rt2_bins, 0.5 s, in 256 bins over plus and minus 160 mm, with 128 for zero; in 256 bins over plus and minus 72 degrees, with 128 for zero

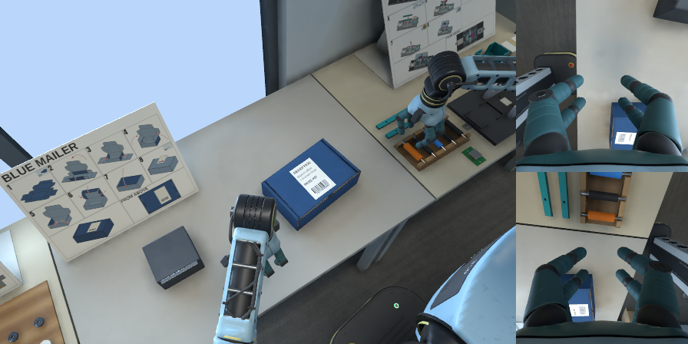R 417 -264 942, 0 0 -100, -100 2 0, 41, tips 19 -29 132, 19 29 131, -19 29 131, -19 -29 131. L 427 266 942, 0 0 -100, 100 -2 0, 50, tips 19 33 131, 19 -33 131, -19 -33 131, -19 33 131. Base. Camera 188 407 1752, 44 -29 -85, -63 -77 -6

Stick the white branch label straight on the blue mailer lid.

1 128 128 128 128 128 128 162 128 128 128 128 128 128 128 128 128 128 128 128 128 128 128 128 128 128 141 128 128 128 128 128 128 128 128 128 128 128 128 128 128 128
